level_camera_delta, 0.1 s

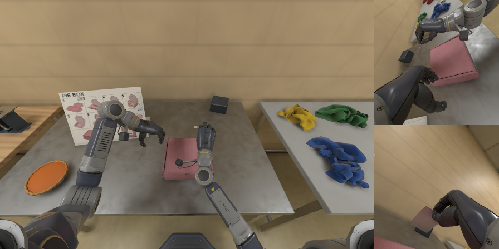R 70 483 452, 7 43 90, 7 -90 42, 0, tips 15 43 124, 20 53 125, 4 54 125, -12 51 120, -27 51 110. L -161 509 387, -5 100 -2, -94 -5 -34, 60, tips 15 -9 124, 21 -84 126, 4 -85 125, -12 -85 121, -27 -87 109. Base. Head 0 45. Camera 653, 0 71 71, 100 0 0

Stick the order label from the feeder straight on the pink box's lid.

R470502461500496501500t502516493i500489495m500494497r500500500l500500500 L500500500500500500499t499500500i501500500m500500500r500499500l501499500 B500500500
